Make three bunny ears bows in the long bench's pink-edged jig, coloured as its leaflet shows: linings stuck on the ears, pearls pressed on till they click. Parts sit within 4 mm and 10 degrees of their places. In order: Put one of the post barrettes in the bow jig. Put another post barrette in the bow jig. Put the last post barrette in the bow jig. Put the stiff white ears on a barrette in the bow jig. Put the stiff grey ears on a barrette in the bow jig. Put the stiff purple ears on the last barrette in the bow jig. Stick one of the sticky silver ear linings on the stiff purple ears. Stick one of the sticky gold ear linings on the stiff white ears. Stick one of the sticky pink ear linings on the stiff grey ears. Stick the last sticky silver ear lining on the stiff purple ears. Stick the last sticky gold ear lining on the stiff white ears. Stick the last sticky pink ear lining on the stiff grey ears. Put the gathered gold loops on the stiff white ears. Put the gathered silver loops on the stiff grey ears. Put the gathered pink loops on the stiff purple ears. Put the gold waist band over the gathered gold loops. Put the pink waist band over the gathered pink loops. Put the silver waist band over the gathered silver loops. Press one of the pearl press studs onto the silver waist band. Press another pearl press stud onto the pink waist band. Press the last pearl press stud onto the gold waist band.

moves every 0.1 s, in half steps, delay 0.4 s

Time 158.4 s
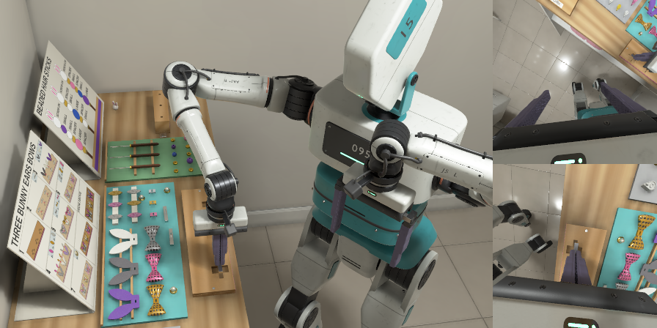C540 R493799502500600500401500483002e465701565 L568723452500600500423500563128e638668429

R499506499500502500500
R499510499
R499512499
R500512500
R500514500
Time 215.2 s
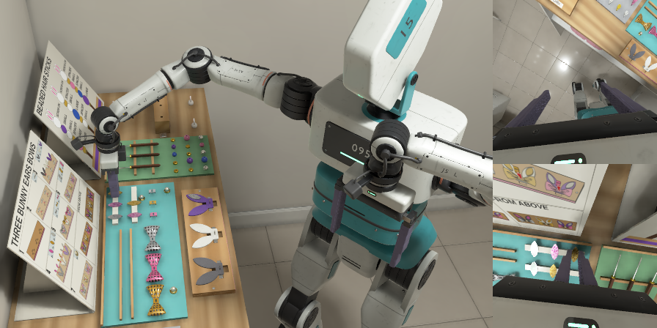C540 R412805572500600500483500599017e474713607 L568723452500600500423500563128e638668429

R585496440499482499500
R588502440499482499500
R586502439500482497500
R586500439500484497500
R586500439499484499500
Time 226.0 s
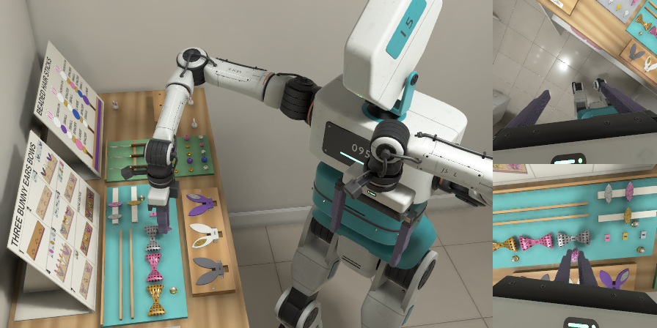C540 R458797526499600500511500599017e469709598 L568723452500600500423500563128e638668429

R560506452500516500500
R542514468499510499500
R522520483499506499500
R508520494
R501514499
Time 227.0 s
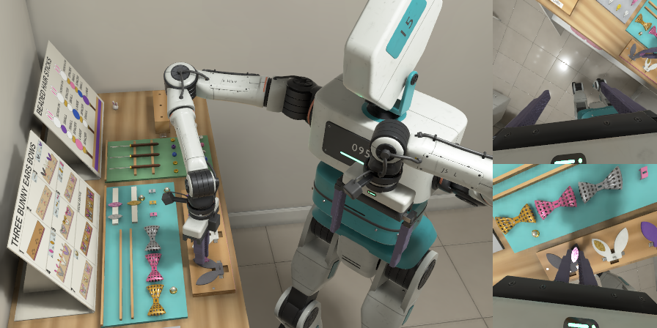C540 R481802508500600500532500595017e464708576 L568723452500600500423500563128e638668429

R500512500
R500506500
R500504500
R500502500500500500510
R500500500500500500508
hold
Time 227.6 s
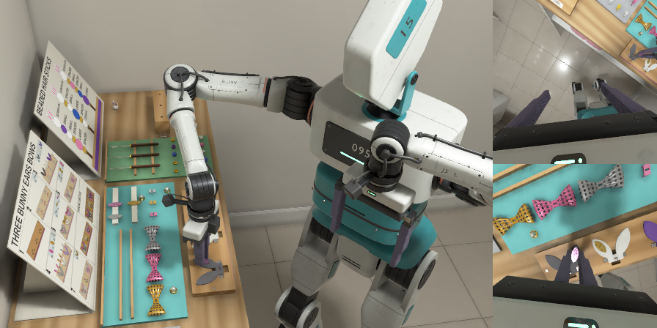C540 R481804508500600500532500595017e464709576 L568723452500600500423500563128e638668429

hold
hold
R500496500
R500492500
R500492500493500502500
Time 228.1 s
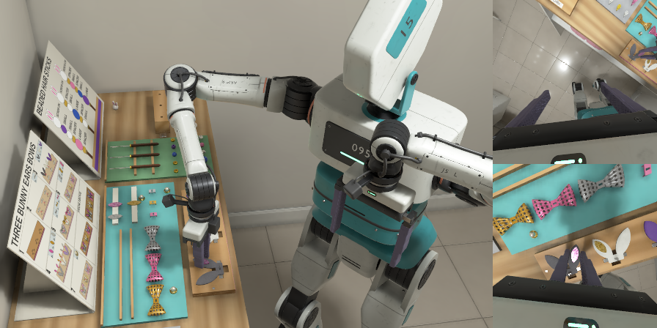C540 R481804508500600500532500595025e464709576 L568723452500600500423500563128e638668429

R500496500489500503500e503494523
R500498500492500503500
hold
hold
R500500500500500500475
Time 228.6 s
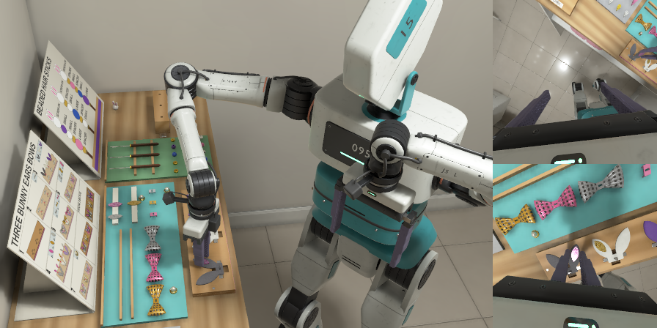C540 R481803508499600497532504595025e464709578 L568723452500600500423500563128e638668429

hold
hold
hold
hold
hold
hold
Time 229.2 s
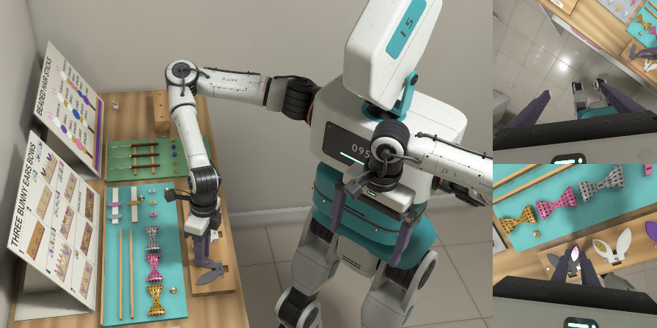C540 R481803508498600494532506594016e465708580 L568723452500600500423500563128e638668429

R500502500
R500504500
R500504500
R500504500
hold
R500502500
hold
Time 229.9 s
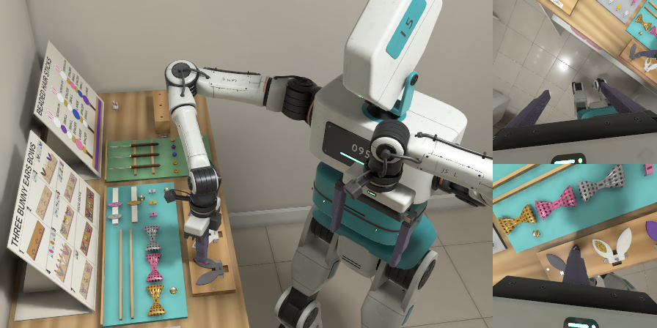C540 R481803508498600494532506594000e465708579 L568723452500600500423500563128e638668429

R500502500
hold
R500504500
R500506500
hold
R500500500
R500494500
hold
R500496500
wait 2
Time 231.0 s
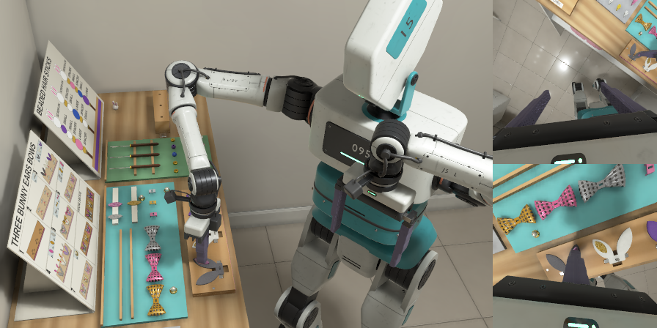C540 R481804508498600494532506594000e465708579 L568723452500600500423500563128e638668429

R497482503504498498530
R487464507506496497500
R459470522507490498500
R433484541507484498500
R418494549504482498500
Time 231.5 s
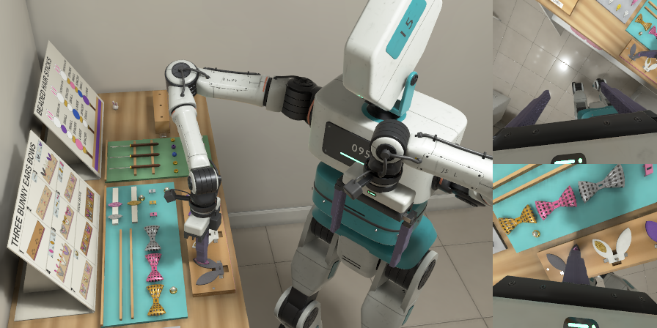C540 R481802508498600495532506595000e465708580 L568723452500600500423500563128e638668429

R415498551503482500500
R418500551501482501500
R416502550500482500500e512502537
R415502551500482500500
R415500551501480501500
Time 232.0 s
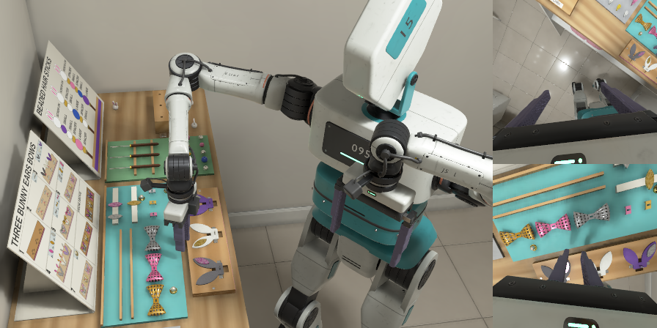C540 R465797517500600499520500598030e466708588 L567723452500600500423500563128e638668429

R415500551501480501500
R416500550500482503500
R416500550500482503500
R418500549500482500500
R426502543500484500500
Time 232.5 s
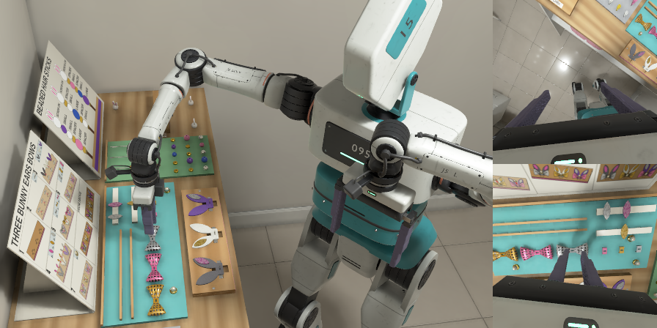C540 R442797531501600500502500600030e470709598 L568723452500600500423500563128e638668429

R437506537500486503500
R457510525500490503500
R475514515e495498487
R489514506501498501500e496498490
R496512502e500496494
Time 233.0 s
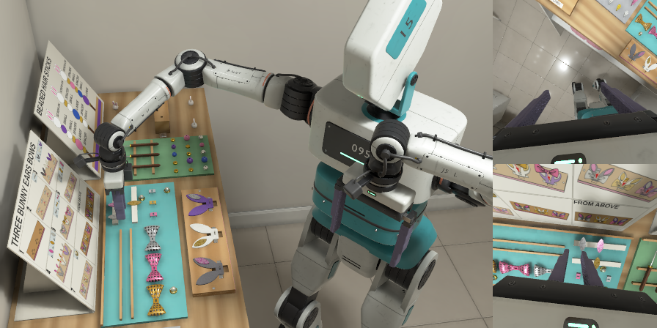C540 R421797544501600499486501599030e470711598 L567723452500600500423500563128e638668429

Re499502499
hold
hold
hold
R503510500
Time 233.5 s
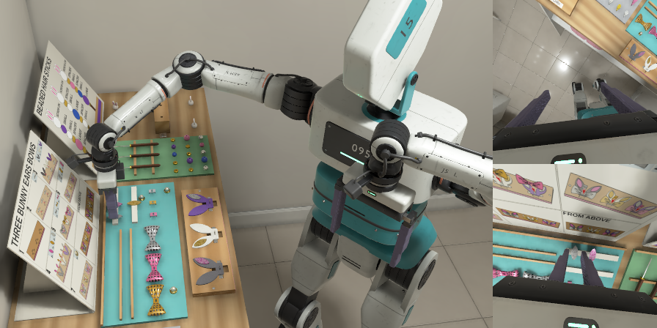C540 R416801547500600500483500598030e469710596 L568723452500600500423500563128e638668429

R506520500
R504522501
R500518500
R500510500
hold
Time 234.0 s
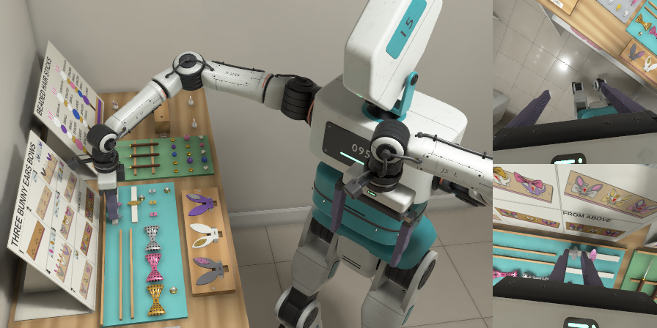C540 R416802547500600500483500599030e469711596 L568723452500600500423500563128e638668429

hold
R500500500500500500470
hold
hold
hold
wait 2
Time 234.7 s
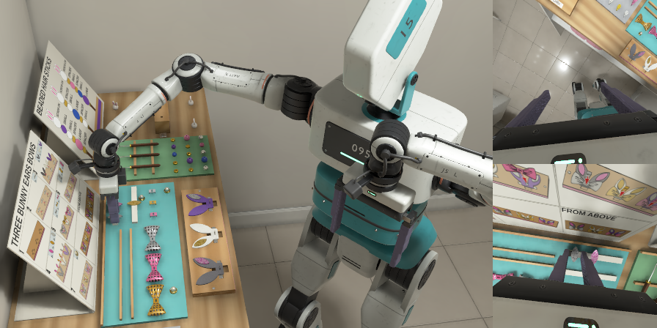C540 R416805547500600500483500598030e468712595 L568723452500600500423500563128e638668429

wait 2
R503478500500498500500
R510458501500496500500
R544460506500488500500
R579476512500480500500
R598488513500476500500
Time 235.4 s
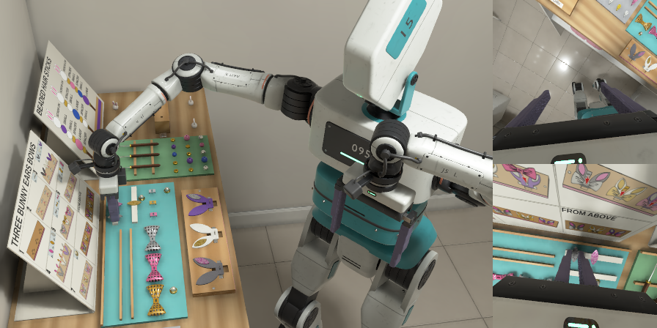C540 R416805547500600500482500598017e468712595 L568723452500600500423500563128e638668429

R604496513500476497500
R605500515500476497500
R605502515500476497500
R605502515500476497500
R605502515500476497500e539518540
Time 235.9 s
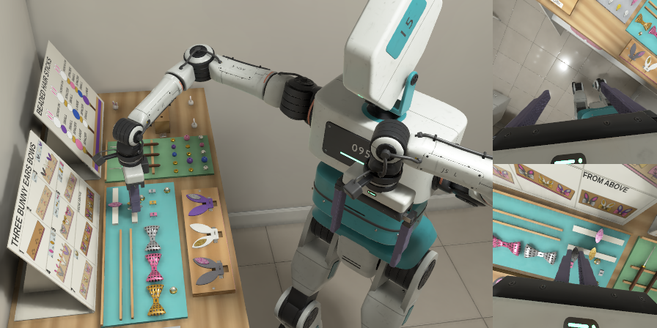C540 R437797550499600500465500594017e477713612 L568723452500600500423500563128e638668429

R596504512501478499500e535518536
R584506511501482499500
R558516509500488497500
R531522505500492497500
R514520503
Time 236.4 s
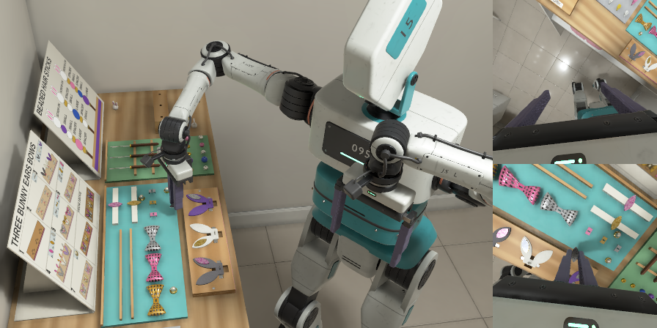C540 R463797553499600499446500584017e486717623 L568723452500600500423500563128e638668429

R503514500
hold
hold
hold
R503508500
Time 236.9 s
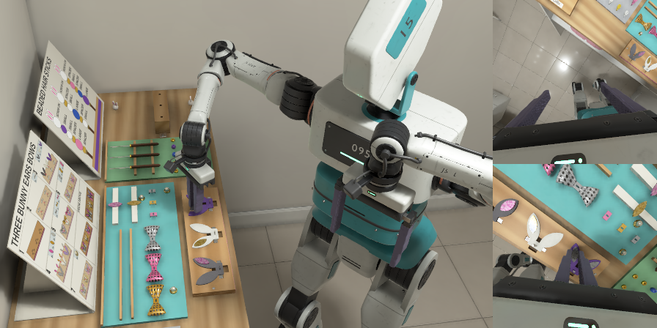C540 R474801555500600500439500579017e490718627 L567723452500600500423500563128e638668429

R503514500500502500500
R501512501
R500506500
hold
R500502500500500500510
R500502500500500500508
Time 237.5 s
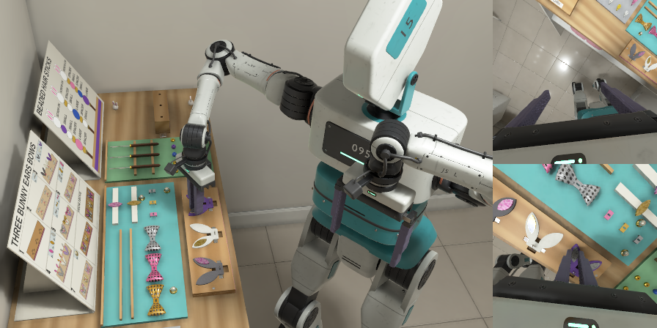C540 R474803555500600500440500580017e489718626 L568723452500600500423500563128e638668429

R500500500
hold
hold
hold
hold
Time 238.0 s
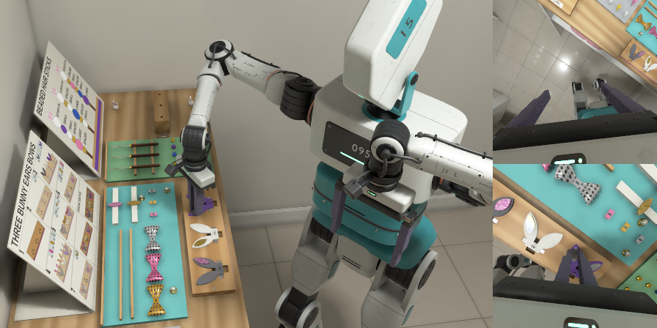C540 R474804555500600500440500580024e489718626 L568723452500600500423500563128e638668429

R500494500
R500490500
R500492500496500496500
R500496500490500493500
R500498500491500495500
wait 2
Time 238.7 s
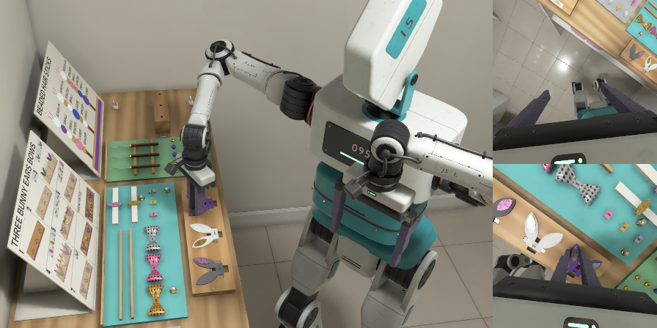C540 R474803555501600499440502580025e490718627 L568723452500600500423500563128e638668429

R500500500500500500475
hold
hold
hold
hold
R500504500
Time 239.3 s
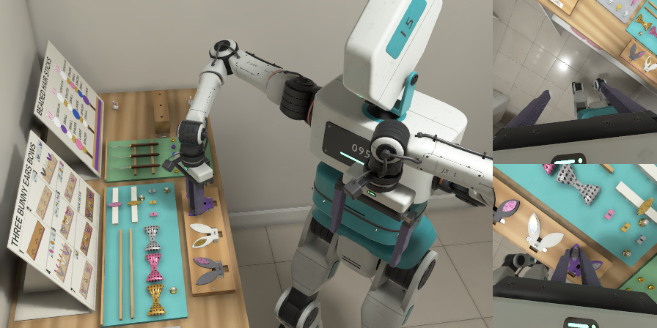C540 R474803555504600495440506580025e492718629 L568723452500600500423500563128e638668429

R500506500
hold
R499502501
hold
R500502500
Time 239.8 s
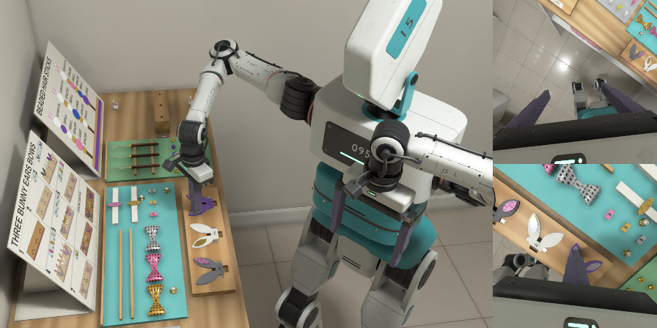C540 R474803555504600495440507580000e492718629 L568723452500600500423500563128e638668429

hold
R500502500
R500504500
hold
R500506500
hold
R500500500
R500494500
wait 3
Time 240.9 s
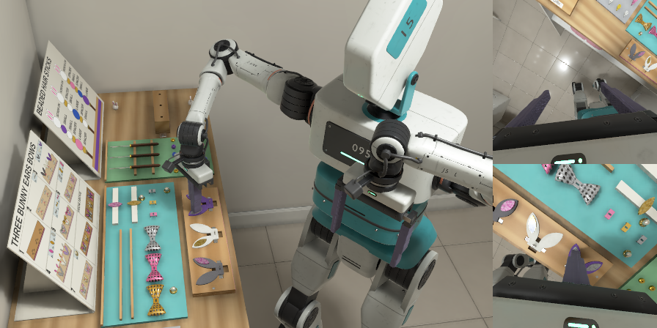C540 R474804555504600495440506580000e492718629 L568723452500600500423500563128e638668429

hold
R494480500503504503530
R482462502507508504500
R451470505507518504500e487506488
R417486512506526503500
R400496515504528501500
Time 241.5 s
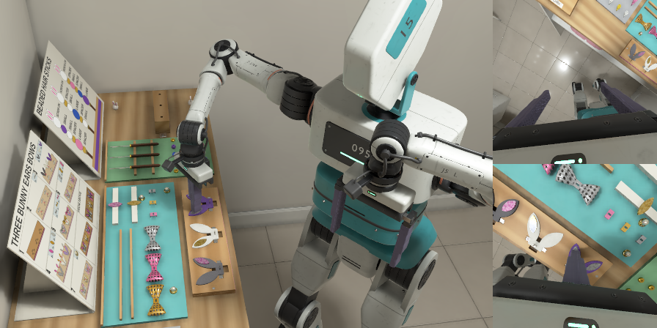C540 R474803555504600495440507580000e492718629 L568723452500600500423500563128e638668429

R400500515501528501500
R398500514501528501500
R400500515501528501500
R407502513500526503500
R420504512500522503500
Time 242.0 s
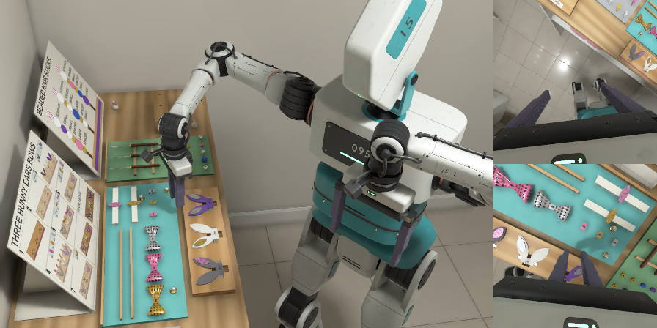C540 R458797557501600500456501590030e488718625 L567723452500600500423500563128e638668429

R444510507500516503500
R466516504500508503500
R484514502
R496512502500500500500
hold
